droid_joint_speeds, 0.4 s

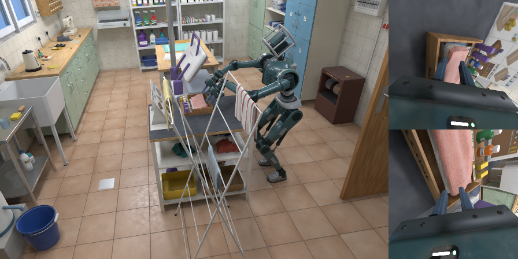R joints 74 39 -77 93 -135 70 147, 628 -188 87, 64 -1 -77, 77 0 64, 28. L joints 74 12 -76 79 37 -79 -24, 630 15 93, 65 0 -76, 76 0 65, 29. Torso joints 325. Base. Camera 1034 2109 1134, -11 -84 -52, -99 15 -4

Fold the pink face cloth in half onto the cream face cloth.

[0.02, -0.05, 0.01, -0.12, 0.11, 0.02, -0.09, 0.75, 0.01, -0.03, 0.02, -0.09, 0.07, 0.01, -0.07, 0.73, 0.000, 0.000, 0.000, 0.000]
